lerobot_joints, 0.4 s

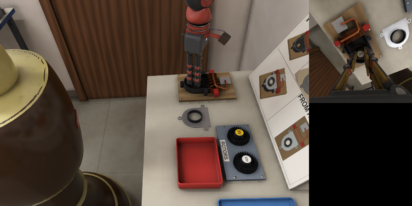R joints -5 44 8 102 0 26 -135, 606 53 51, -1 0 -100, -65 -76 1, 23. Torso joints 267. Camera 348 -575 625, 12 69 -71, 96 -25 -8
{"j1.pos": -5.1, "j2.pos": 43.9, "j3.pos": 7.9, "j4.pos": 102.1, "j5.pos": 0.0, "j6.pos": 26.4, "j7.pos": -134.5, "grip.pos": 17, "t1.pos": 267.5}

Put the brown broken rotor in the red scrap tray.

{"j1.pos": -5.1, "j2.pos": 43.6, "j3.pos": 7.8, "j4.pos": 102.2, "j5.pos": 0.0, "j6.pos": 26.7, "j7.pos": -134.5, "grip.pos": 0, "t1.pos": 267.5}
